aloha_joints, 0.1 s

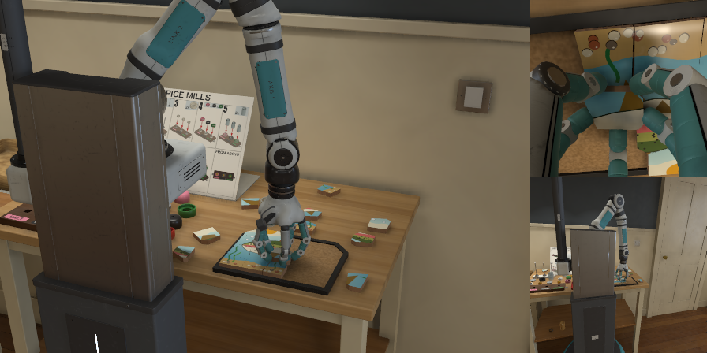R joints 70 29 142 -2 10 -99, 164 -287 36, -1 1 -100, 86 51 0, 45, tips 0 -30 146, 28 -9 146, 18 25 147, -18 24 147, -31 -10 147. Torso joints 783. Base. Camera -1038 -728 781, 85 34 -40, 37 -93 -1
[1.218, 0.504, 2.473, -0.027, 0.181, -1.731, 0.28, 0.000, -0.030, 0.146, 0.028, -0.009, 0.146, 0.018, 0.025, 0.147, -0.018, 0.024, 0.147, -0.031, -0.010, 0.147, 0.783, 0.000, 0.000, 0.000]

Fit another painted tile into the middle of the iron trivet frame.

[1.217, 0.506, 2.474, -0.034, 0.179, -1.724, 0.30, 0.000, -0.032, 0.147, 0.029, -0.009, 0.146, 0.019, 0.026, 0.147, -0.018, 0.025, 0.147, -0.031, -0.010, 0.147, 0.782, 0.000, 0.000, 0.000]
